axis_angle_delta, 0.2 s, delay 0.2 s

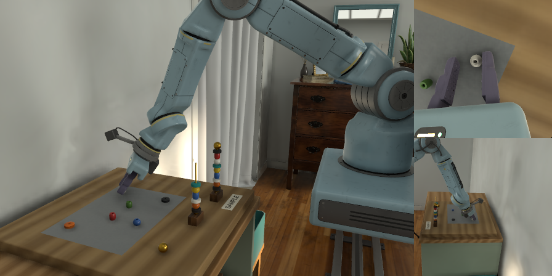R 630 212 806, 49 29 -82, 50 -87 0, 32. Base. Camera 135 881 1144, 36 -89 -26, -92 -38 1

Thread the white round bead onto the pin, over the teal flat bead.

position: 0.0 0.1 -0.5; rotation: 0.26 -0.52 0.81 0.1
base: 0.0 0.0 0.0
